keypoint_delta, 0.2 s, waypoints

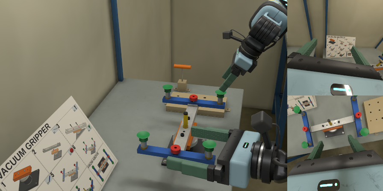R 245 519 1014, -48 87 15, 30 0 95, 80. L 60 390 506, -89 8 45, 46 9 88, 110. Base. Camera 825, -2 48 88, 100 5 0

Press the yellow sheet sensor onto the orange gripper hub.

done
